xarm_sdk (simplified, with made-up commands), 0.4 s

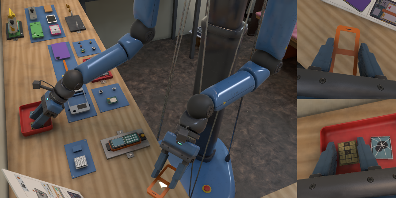R 542 -434 25, 63 -42 -66, -55 -83 0, 40. L 533 128 113, 76 -3 -65, -3 -100 1, 47. Base. Camera 933 339 796, -63 -42 -66, -56 83 1
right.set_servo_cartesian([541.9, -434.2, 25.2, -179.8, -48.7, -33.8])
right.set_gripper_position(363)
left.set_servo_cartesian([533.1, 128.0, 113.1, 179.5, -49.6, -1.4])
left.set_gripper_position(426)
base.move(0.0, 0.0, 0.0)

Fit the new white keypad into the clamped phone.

right.set_servo_cartesian([542.7, -430.3, 48.6, -179.2, -48.3, -35.3])
right.set_gripper_position(462)
left.set_servo_cartesian([533.1, 128.2, 113.3, 179.5, -49.6, -1.4])
left.set_gripper_position(338)
base.move(0.0, -0.1, 0.0)
